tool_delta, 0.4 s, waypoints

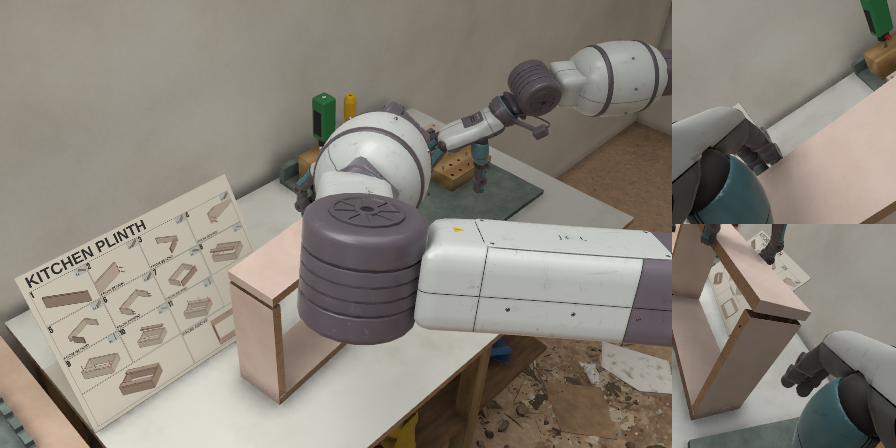R 231 881 1208, -16 99 -2, -99 -16 -5, 113, tips 21 -9 153, 33 125 155, 9 125 154. L 3 812 998, -4 100 -6, 76 0 -65, 93, tips 21 -1 153, 30 -114 154, 6 -115 155. Base. Camera 1078, 0 63 77, 100 0 0

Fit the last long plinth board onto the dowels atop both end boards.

R500500500500500500501t500500500i500499500m500500500 L501500509500500500485t502452494i499531498m499516499 B500500500
